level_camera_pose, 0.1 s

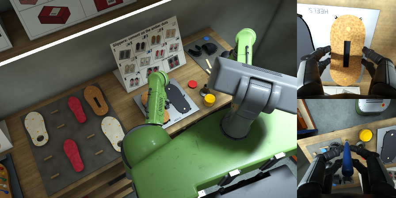R 413 1009 802, 0 100 0, -94 0 -34, 9, tips 18 -11 146, 18 14 146, -18 6 145, -18 -4 145. L 40 1150 685, 0 100 0, -84 0 -54, 74, tips 18 45 147, 18 -44 147, -18 -49 147, -18 48 146. Base. Camera 1192, 0 84 54, 100 0 0
R603752450500600500406500466009t500500500i500500500m500500500r500500500 L510787421500600500416500446074t500500500i500500500m500500500r500500500 B500500500

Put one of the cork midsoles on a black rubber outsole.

R603752450500600500406500466000t500516492i500476489m500478488r500522487 L510789421500600500416500446059t500483498i500526496m500526498r500472497
